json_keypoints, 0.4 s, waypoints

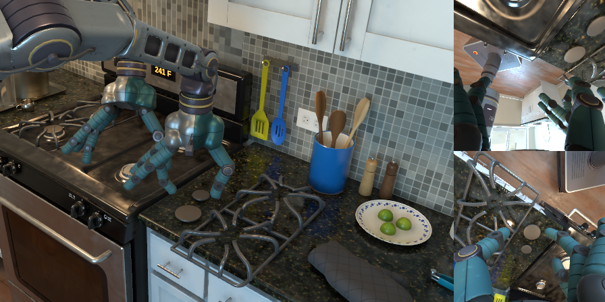R 753 247 149, -2 0 -100, -98 20 2, 90, tips 0 -66 232, 37 162 209, 0 52 234, -37 162 209. L 577 394 160, -8 -42 -91, 97 -25 3, 202, tips 0 119 232, 37 -164 206, 0 -117 234, -37 -164 206. Camera 638 -855 877, 16 86 -48, 99 -15 6
{"right": {"points": [755.1, 248.1, 268.6, 806.6, 236.5, 147.5, 698.5, 258.5, 149.7], "thumb": [0.0, -66.3, 231.6], "index": [36.8, 161.7, 208.8], "middle": [0.0, 52.3, 233.6], "ring": [-36.8, 161.7, 208.8]}, "left": {"points": [587.0, 444.2, 268.3, 684.8, 366.5, 163.0, 470.2, 421.7, 156.3], "thumb": [0.0, 119.4, 231.9], "index": [36.8, -164.4, 206.5], "middle": [0.0, -116.9, 234.5], "ring": [-36.8, -164.4, 206.5]}}

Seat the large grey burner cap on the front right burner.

{"right": {"points": [755.6, 317.3, 221.1, 808.8, 333.1, 100.6, 700.3, 301.1, 101.6], "thumb": [0.0, -61.5, 231.7], "index": [36.9, 163.7, 206.6], "middle": [0.0, 58.8, 234.4], "ring": [-36.9, 163.7, 206.6]}, "left": {"points": [607.3, 415.3, 208.0, 720.1, 375.3, 96.8, 503.9, 329.5, 115.0], "thumb": [0.0, 119.6, 231.8], "index": [36.9, -164.5, 206.7], "ring": [-36.9, -164.5, 206.7]}}
